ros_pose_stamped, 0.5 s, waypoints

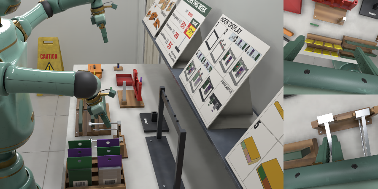R 461 -3 95, 43 1 -90, 0 -100 -1, 7. L 467 402 363, 26 0 -97, 0 -100 0, 110. Base. Camera 398 -1288 856, 14 89 -43, 99 -14 4
right_pose: {position: {x: 0.4607, y: -0.0033, z: 0.0954}, orientation: {x: -0.976, y: -0.001, z: -0.220, w: 0.003}}
right_gripper: {position: 0.0069}
left_pose: {position: {x: 0.4672, y: 0.4018, z: 0.3630}, orientation: {x: 0.992, y: 0.000, z: 0.129, w: 0.000}}
left_gripper: {position: 0.1100}
base: {forward: 0.0000, left: 0.0000, turn_left: 0.000}

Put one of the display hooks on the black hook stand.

right_pose: {position: {x: 0.4819, y: -0.0160, z: 0.1602}, orientation: {x: -0.977, y: -0.001, z: -0.214, w: 0.001}}
right_gripper: {position: 0.0000}
left_pose: {position: {x: 0.4673, y: 0.4019, z: 0.3629}, orientation: {x: 0.992, y: 0.000, z: 0.129, w: 0.000}}
base: {forward: 0.0001, left: 0.0000, turn_left: 0.000}
